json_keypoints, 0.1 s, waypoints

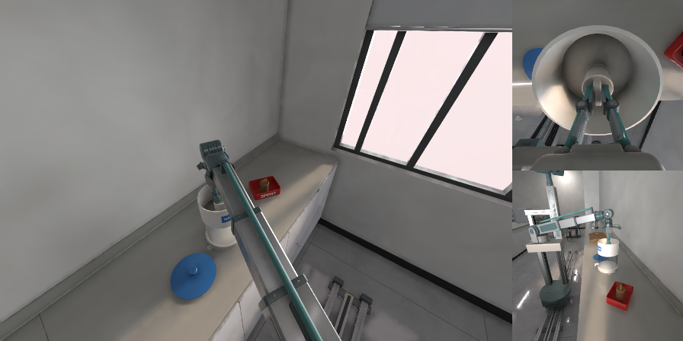R 386 684 252, 0 0 -100, 100 -1 0, 11. Base. Camera 24 221 833, 63 47 -61, 60 -80 0
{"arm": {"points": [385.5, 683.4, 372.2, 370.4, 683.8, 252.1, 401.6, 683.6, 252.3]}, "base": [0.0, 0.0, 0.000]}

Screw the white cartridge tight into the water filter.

{"arm": {"points": [385.5, 683.5, 371.3, 376.3, 685.8, 251.2, 395.9, 681.6, 251.3]}, "base": [-0.6, 0.0, 0.000]}
